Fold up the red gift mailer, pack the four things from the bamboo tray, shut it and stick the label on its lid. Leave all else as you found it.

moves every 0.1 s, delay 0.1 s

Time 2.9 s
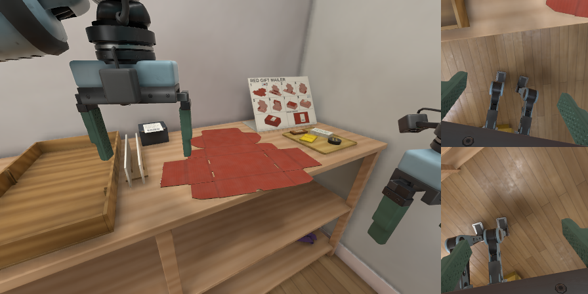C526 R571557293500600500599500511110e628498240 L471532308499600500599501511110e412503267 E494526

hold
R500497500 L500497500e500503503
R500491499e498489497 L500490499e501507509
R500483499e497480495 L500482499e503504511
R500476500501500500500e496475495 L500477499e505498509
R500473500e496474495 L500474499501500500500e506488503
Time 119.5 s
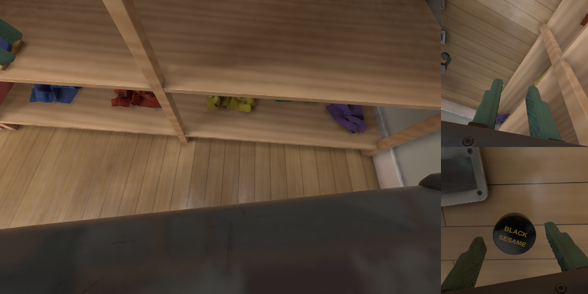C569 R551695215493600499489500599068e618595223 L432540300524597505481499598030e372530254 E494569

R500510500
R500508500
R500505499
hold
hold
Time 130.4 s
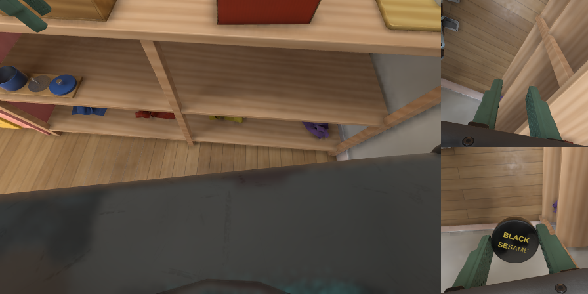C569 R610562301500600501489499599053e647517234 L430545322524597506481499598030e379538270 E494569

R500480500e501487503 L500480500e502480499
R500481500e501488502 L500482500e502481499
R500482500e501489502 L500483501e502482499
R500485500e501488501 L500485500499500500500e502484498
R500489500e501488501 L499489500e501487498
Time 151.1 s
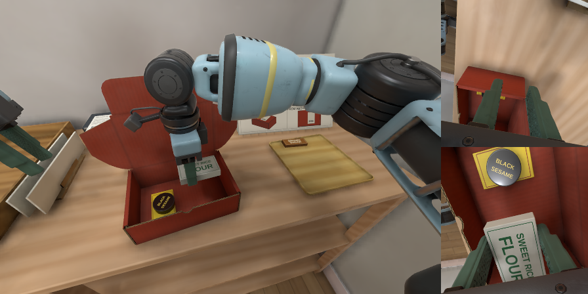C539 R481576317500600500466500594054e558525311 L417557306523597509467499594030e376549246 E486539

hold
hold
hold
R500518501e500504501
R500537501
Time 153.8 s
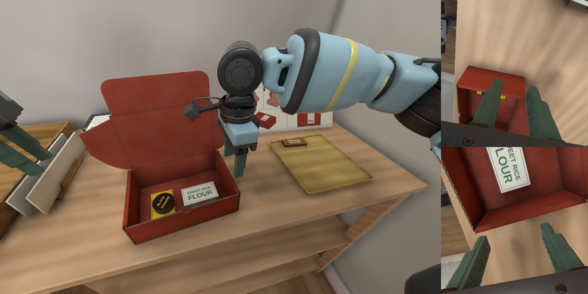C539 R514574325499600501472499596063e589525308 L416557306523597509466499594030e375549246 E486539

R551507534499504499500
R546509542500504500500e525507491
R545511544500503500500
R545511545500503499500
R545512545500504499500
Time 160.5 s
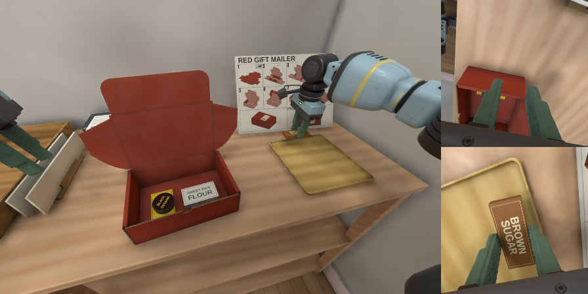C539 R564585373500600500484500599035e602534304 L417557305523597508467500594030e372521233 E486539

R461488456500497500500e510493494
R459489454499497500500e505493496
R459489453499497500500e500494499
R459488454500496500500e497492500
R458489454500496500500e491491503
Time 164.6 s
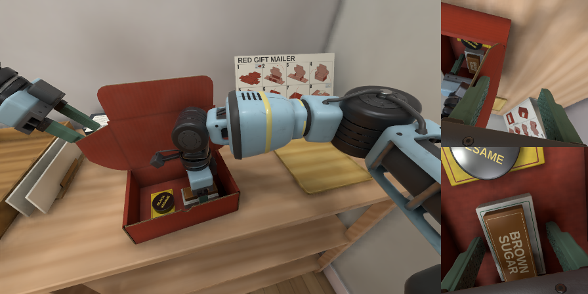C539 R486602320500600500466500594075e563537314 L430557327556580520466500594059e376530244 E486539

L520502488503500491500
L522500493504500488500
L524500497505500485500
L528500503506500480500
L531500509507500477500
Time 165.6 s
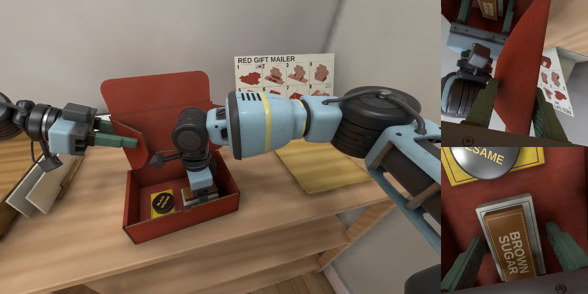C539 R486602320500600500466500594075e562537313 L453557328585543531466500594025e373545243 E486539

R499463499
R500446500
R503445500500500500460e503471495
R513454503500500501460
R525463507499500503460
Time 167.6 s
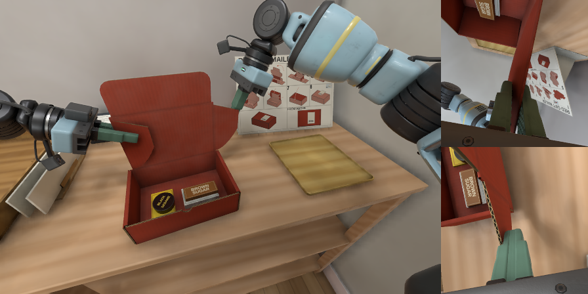C539 R508558350462592487466500594000e586529310 L452557329585542530467500594008e374545243 E486539

R495501464497500508500 L501501497504499501500
R490503467496500511500e525511493 L502501494508499503500
R487505471495500512500 L503502492511498504500
R486507475495499513500 L504503489514498505500
R486509478496499512500 L504505487517498506500
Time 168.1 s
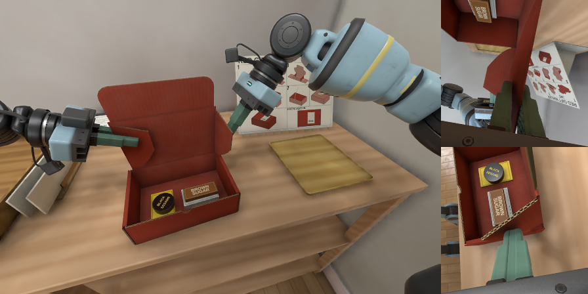C539 R503559334448583482466499594000e596534307 L454558326584542535468486594008e372546240 E486539

R493513481497500508500 L505507485521498507500
R501516483 L506510483524498508500
R505519485 L506513482525499509500
R504520487 L506515483525500509500
R505519492 L505515485523500508500e493502482
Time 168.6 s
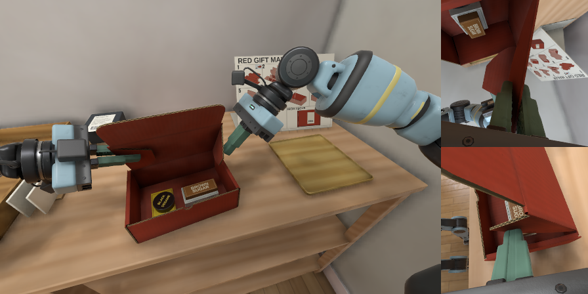C539 R503568324440577479466499594000e604543304 L457562317576534555472440575008e366548228 E486539

R508512497500500499540 L504515488520501507500e495500487
R519490500503500496540e513489493 L502510493511501504500e497501492
R529465501507501493540e515476490
R524447502509502491540e505466493 L500502500500500500500
R511442501509501490536e491463500
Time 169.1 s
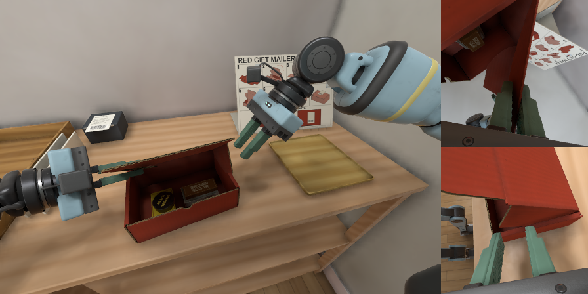C539 R513558323446583487468494594042e610535300 L458565313574529560478425563008e364548224 E486539

R495445499509501490500
R483456496509502491500
R465475490509502491500
R450491484509501491500e451471511
R441500481509501491500e443471509
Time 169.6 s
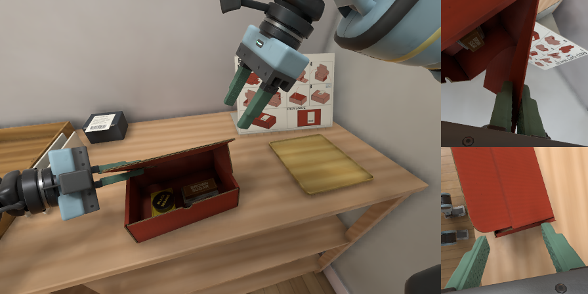C539 R500539319461592503468483593064e592517305 L458565313574529560478425563008e364548224 E486539

R440502481509502491500e439473505
R440507482509502491500e436478501
R446513482509501492500e440484497
R470520479e468494498
R495526478502500499500e496502501
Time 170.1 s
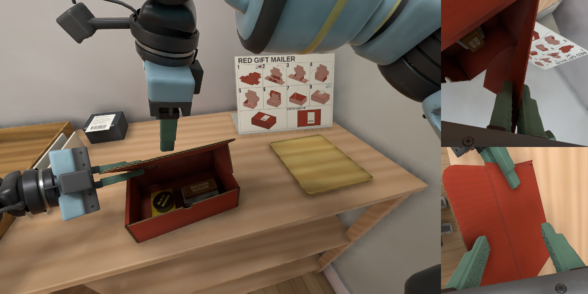C539 R473545309475595518467474591064e563507305 L459566313575528560478425563008e365548224 E486539

R506531485
R503535492
R500536499
R499535504
R497527511
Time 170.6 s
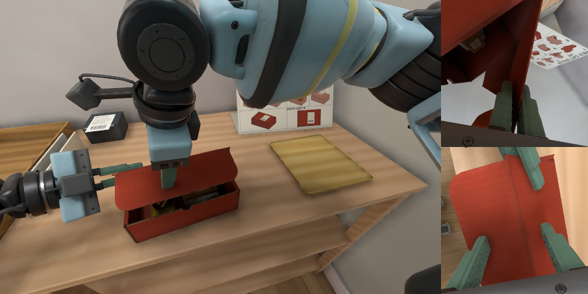C539 R474561305475595519467473591063e564514308 L459567312575529560480425563008e365548224 E486539

R495520516499500500495
R494512518e497506502
R495506516
R497503510
L501499499
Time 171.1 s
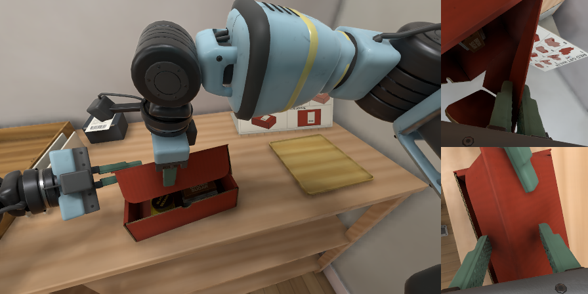C539 R472565311475595518467475591058e562517309 L458566313574530561478426563008e365547224 E486539

hold
hold
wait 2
R500507503507499503500 L502500498501501499500
R500513503514498505496 L502502497504501500500
R502517499517499506500 L503507494509500502500
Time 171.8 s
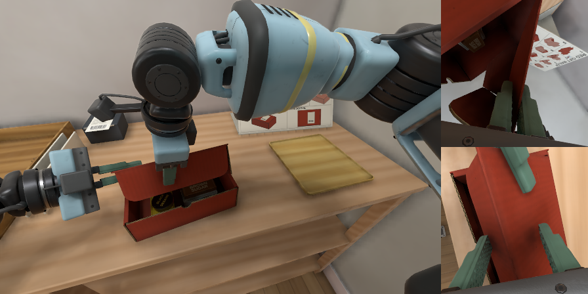C539 R471567312473593523466468589058e564517309 L458566313574529561478425562008e364548224 E486539

R503517495517500506494 L504511492513501504500
R504518493517500506500 L505513491515501504500
R504518491514500505500 L504513492514501504514
R504511492502499501500e500501500 L500505493508500502500
R503504493489499496507e503499500 L494496494
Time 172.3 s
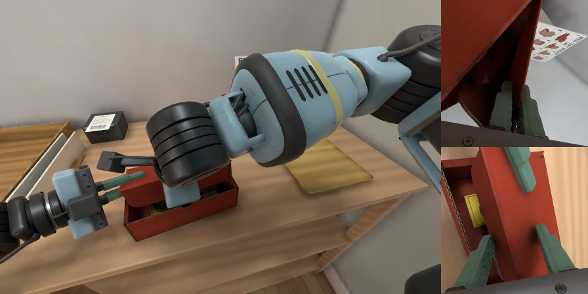C539 R473574309464580547471442576052e565517309 L459571310572521566486411543012e364556220 E486539

R503500494483500493500 L485492488500498500500
R503500494481500493500 L477492479500495501500
R503499496481500493497 L473493474499494502500
R503499496481500493500 L473493475498494502478
R502502496483500494500 L478495485491493501500
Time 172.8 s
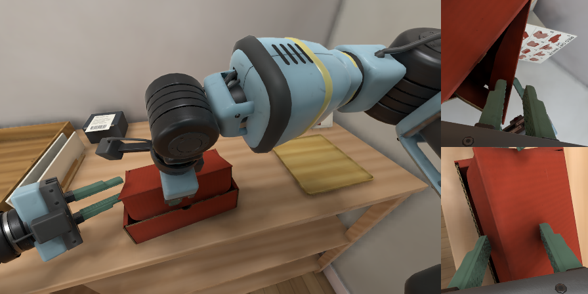C539 R474574306473594522465469589059e564519310 L449568300566521572485410541022e361551202 E486539

R502507496485500495500 L484497495482493500500
R502511496486500495500 L487498500476494499500
R502513496485500495500e494512503 L486498500473494498500
R502515497485499495500e493513503 L485497499471493498500
R502517498486499495500 L485497498470493499500
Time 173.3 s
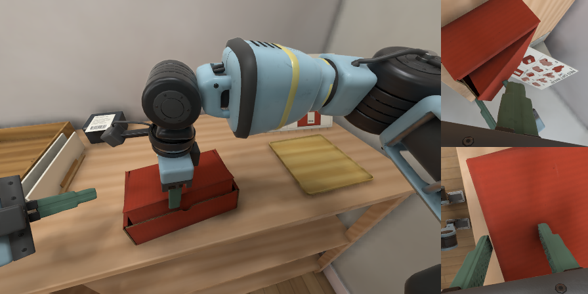C539 R474578304483598497464497593057e561525311 L440566297558547566477431569000e360545201 E486539

R501516499489500496500 L485496498470493499500
L485496497470492499500e502488522
L487496497474493499500
R501503500 L493497498486497500500
hold
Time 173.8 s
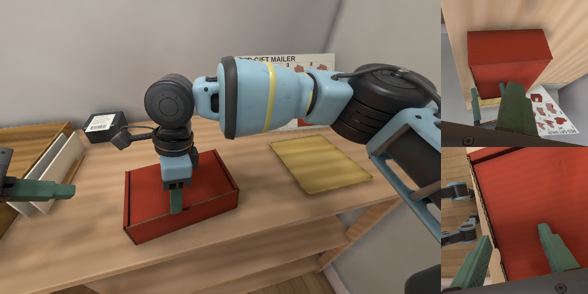C539 R474582304487598485464509593057e559528312 L432564296553574542465473590000e361541211 E486539

L500501500500500500500
hold
R501496501 L495503509502499502540
R502480501 L485508530506497508540
R505468506499501501460 L477512547510495513540
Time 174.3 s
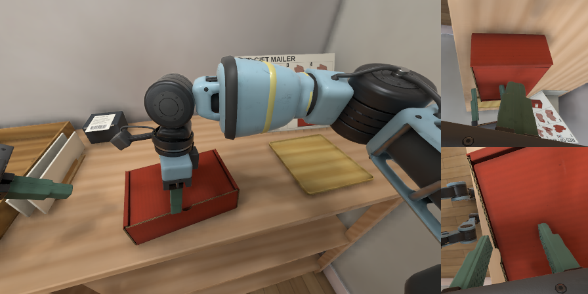C539 R475581304487598485464509593057e559528312 L432564297552574542465473590000e362541211 E486539

R511472517499503505460e519490499 L474513552511494514535e505499525
R518484526500505508460e531498500 L472510553511494515500e506498523
R523492532500506510463e539505500 L471507553512494515500
R524496536500507511500 L472506552512494515500
R524497537500507511500 L471504551512494515500
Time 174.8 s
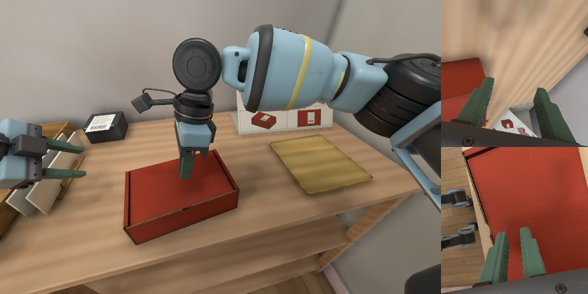C539 R483570316474596486470506595001e575527311 L416570326525574562467446578050e366541227 E486539

R524497537500507511500 L471501550512494515500
R525497537500507511500 L471499548512494515500
R525496537501507511500 L472497547512494515500e513500526
R525496537501507511500e527510492 L473495547511494516500e514500525
R521497531500506509500 L475498545511494514500e515502525
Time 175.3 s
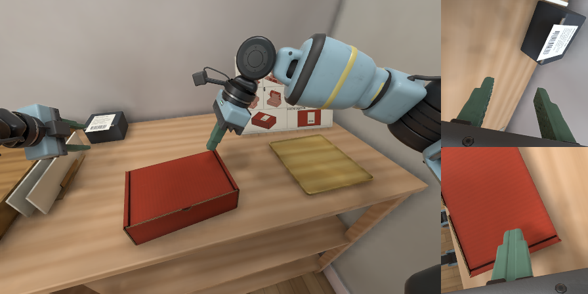C539 R494568334456589490481501598000e589533309 L402571349501565576477426563050e370542237 E486539

R511498517500503505500 L480514542508496510500
R503500505 L485523534505498506500
L492515518
L497504505501499501500
hold
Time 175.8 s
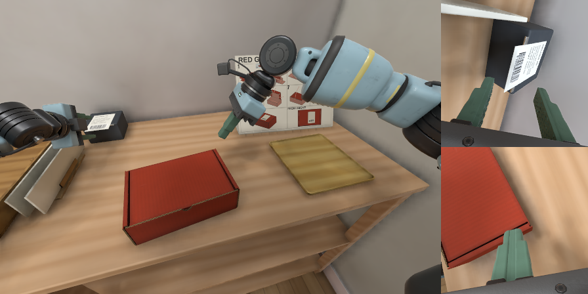C539 R500567342448585493486500599000e595535308 L393576368487555583486416553050e378545248 E486539

R500500499
hold
hold
L498504505
L496508512
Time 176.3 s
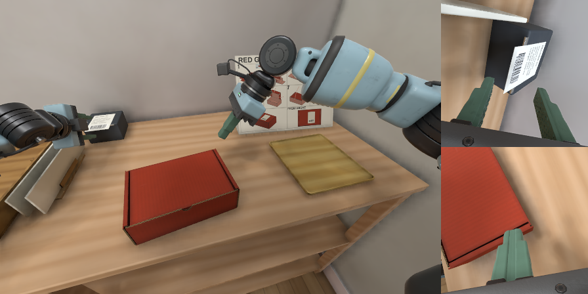C539 R500567342448585493486500599000e594535308 L392576369486554583486416553050e378546249 E486539

L496511516
L496510516
L495505517
L495500517
L497497512501500500500
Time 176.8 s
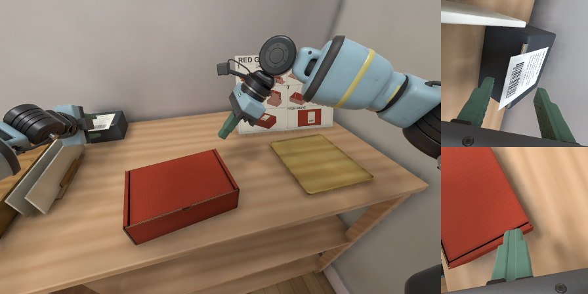C539 R500567342448585493486500599000e594535308 L390580377487555583486416553050e383547255 E486539

L499498505
hold
L499500500500500500460
L500500500500500500460
L500500500500500500460
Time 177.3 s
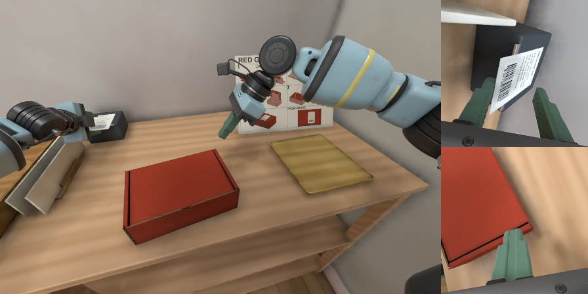C539 R500567342448585493486500599000e594535308 L389579379487554583486416552033e385547257 E486539

L500500500500500500467
hold
hold
L500500500
hold
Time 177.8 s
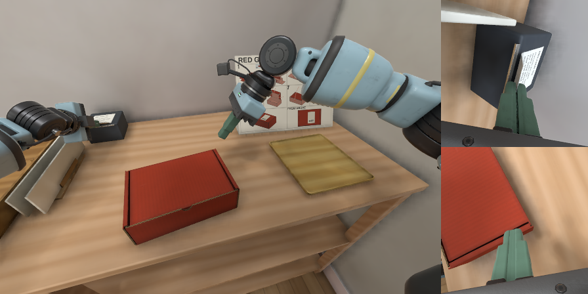C539 R500567342448585493486500599000e594535308 L389579379487554583486416553000e385547257 E486539

hold
L501475496
L504452492
L515451484500499500500
L527469479e493481492
L538485474499499500500
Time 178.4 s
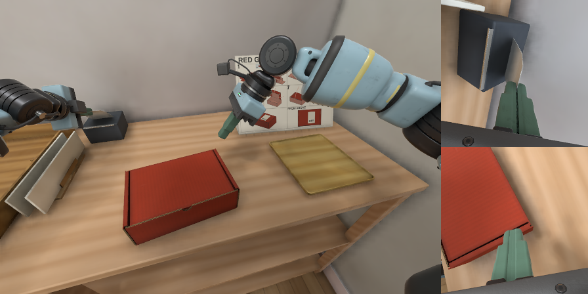C539 R500567342448585493486500599000e594535308 L394563374486554583485416552000e382539254 E486539

L546494469499498500500
L550498466
L551497465500498500500
L551498465500498500500
L552498466500498500500e508492508
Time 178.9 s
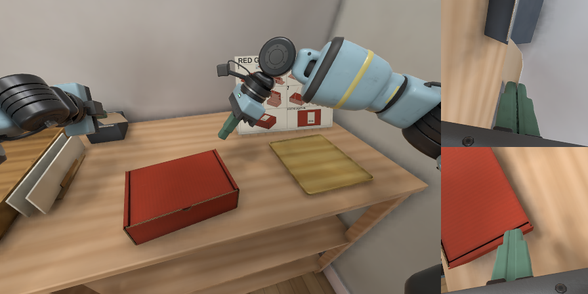C539 R500567342448585493486500599000e594535308 L416560359483554582484416552000e380537252 E486539

L552498466499498500500
L551498466499498500500
L551498466499498500500
L551498466499498500500
L551498465500498500500
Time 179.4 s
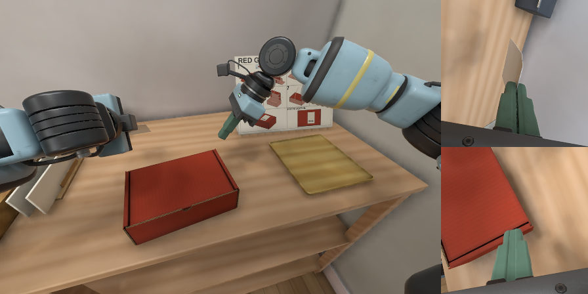C539 R500567342448585493486500599000e594535308 L446558339480554582482416551000e390533261 E486539

L550498465500498500500
L551497465499498500500e540484523
L549499467499498500500e546467518
L543505471500498500500e544463512
L534510478500498500500e538471508
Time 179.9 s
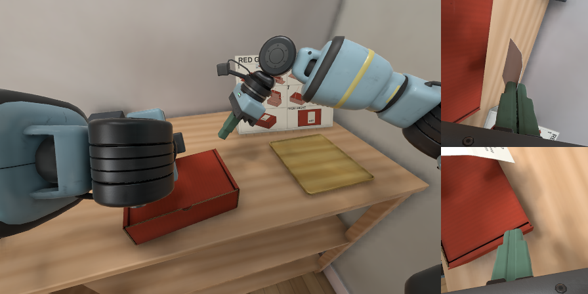C539 R500567342448585493486500599000e594535308 L471557322477554581480416551000e407525270 E486539

L519510488e524485504
L506504497
hold
hold
R484501491 L502511497e504499501
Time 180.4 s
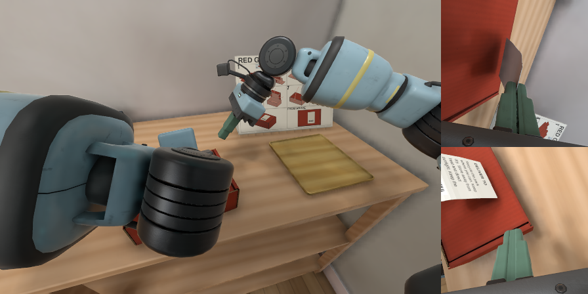C539 R500567342448585493486500599000e594535308 L480560316476554581479416550000e418517272 E486539

R467503481500501500500 L503522494e508495501
R459504476 L503527492e510502504
R460503476 L503526491e509509506
R461503477 L504526489e511504505
R463506479 L504524489e514498503
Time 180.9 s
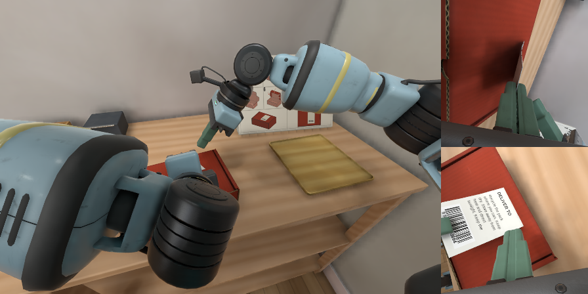C539 R483569332448585493487500599000e582533311 L482572313476554581479416550000e423518274 E486539

R477520487 L502514493e510496501
R492533495 L501505498e502500501
R500531500
R501520501 L500500500499500500516
R500509500 L500498500
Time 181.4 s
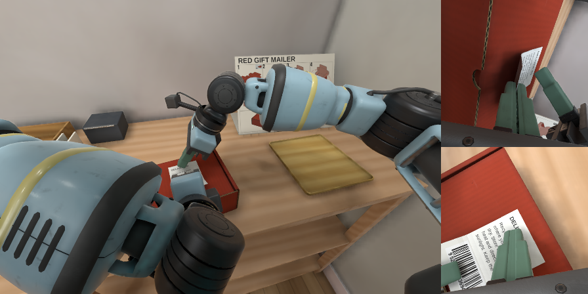C539 R474581327448585493487500599000e578539312 L483577310476554581479416550000e425518275 E486539

R500504500 L500497500500500500500
hold
hold
hold
hold
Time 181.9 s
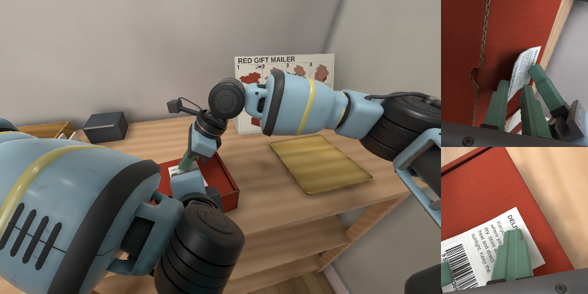C539 R474581327447585493487500599000e579539313 L482576311476554581479416550016e425518275 E486539

hold
R500505500 L502497495
R500506500 L504493489
L506491486e511484496
R500505500 L503491486499500500524e509477493
R500497500 L487488486495500498500e486480487
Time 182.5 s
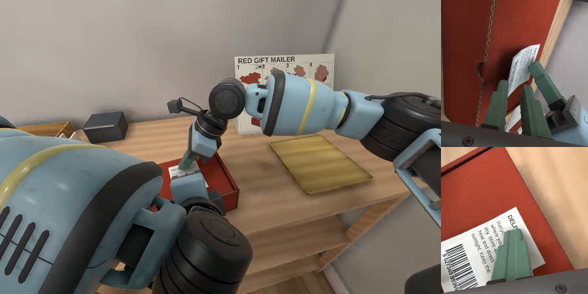C539 R474581327447584494487499599000e579539313 L484574307476554581479416550016e427515274 E486539

R501488497 L471484486491500496500
R505486485 L461483487489500495500
R509493475 L460484489488500496500
R508505481e510498498 L460486492488500496500
R503511493 L459487496489500496500e447504465
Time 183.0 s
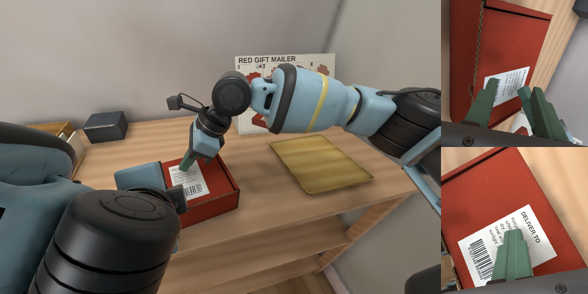C539 R477577320447585493487500599000e583537312 L468565299481569570474428564040e401508260 E486539

R500513500 L457488498489500495500e451506462
R500512501 L460488498489500495500e458507463
R500509500 L476494498
R501505500 L492498500
R501497499
